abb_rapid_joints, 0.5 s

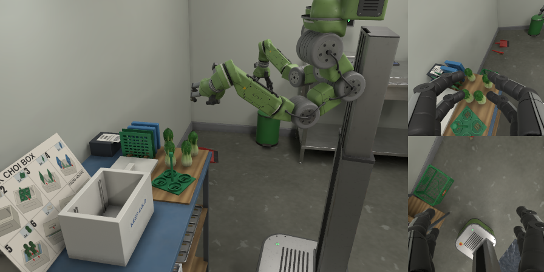R joints 46 -32 87 58 132 131 -133, 361 -486 186, 10 -11 -99, -77 -64 -1, 126, tips 18 -74 147, 18 74 147, -18 74 147, -18 -74 147. L joints 29 -42 88 80 99 -124 59, 484 184 354, 55 -62 -55, -83 -48 -29, 36, tips 18 26 147, 18 -26 146, -18 -26 146, -18 26 146. Torso joints 825. Base. Camera 106 1311 759, 28 -85 -44, -95 -31 -1
T_ROB_R: MoveAbsJ [45.8,-32.1,86.6,58.3,132.2,131.2,-133.2], vmax, fine, tool0;
T_ROB_R: g_MoveTo 126.1;
T_ROB_R: Set_thumb [18.4,-73.8,146.7];
T_ROB_R: Set_index [18.4,73.7,146.7];
T_ROB_R: Set_middle [-18.4,73.7,146.7];
T_ROB_R: Set_ring [-18.4,-73.7,146.7];
T_ROB_L: MoveAbsJ [28.7,-42.5,87.7,80.4,98.8,-123.9,59.2], vmax, fine, tool0;
T_ROB_L: g_MoveTo 36.0;
T_ROB_L: Set_thumb [18.4,25.6,146.9];
T_ROB_L: Set_index [18.4,-26.4,146.5];
T_ROB_L: Set_middle [-18.4,-26.4,146.5];
T_ROB_L: Set_ring [-18.4,26.4,146.5];
Set_torso [825.1];
Set_base [0.0,0.0,0.0];

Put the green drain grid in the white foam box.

T_ROB_R: Set_index [18.4,73.6,146.7];
T_ROB_R: Set_middle [-18.4,73.6,146.7];
T_ROB_L: MoveAbsJ [23.3,-34.5,85.7,75.6,79.2,-109.9,69.5], vmax, fine, tool0;
T_ROB_L: g_MoveTo 28.9;
T_ROB_L: Set_thumb [18.4,24.0,147.0];
T_ROB_L: Set_index [18.4,-23.7,146.6];
T_ROB_L: Set_middle [-18.4,-23.7,146.6];
T_ROB_L: Set_ring [-18.4,23.7,146.6];
